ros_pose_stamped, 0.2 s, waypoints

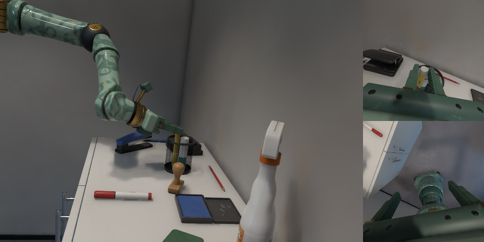R 412 -2 319, 0 0 -100, 0 -100 0, 110. L 635 480 123, 48 82 -32, 86 -50 1, 22. Camera 1189 -320 394, -54 80 -24, 81 58 11
right_pose: {position: {x: 0.4119, y: -0.0021, z: 0.3188}, orientation: {x: 1.000, y: 0.000, z: -0.001, w: 0.000}}
right_gripper: {position: 0.1100}
left_pose: {position: {x: 0.6348, y: 0.4800, z: 0.1225}, orientation: {x: -0.703, y: -0.408, z: -0.507, w: 0.287}}
left_gripper: {position: 0.0221}

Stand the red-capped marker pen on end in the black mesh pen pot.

right_pose: {position: {x: 0.4117, y: -0.0021, z: 0.3189}, orientation: {x: 1.000, y: 0.000, z: 0.000, w: 0.000}}
left_pose: {position: {x: 0.6351, y: 0.4800, z: 0.1359}, orientation: {x: -0.703, y: -0.409, z: -0.507, w: 0.287}}
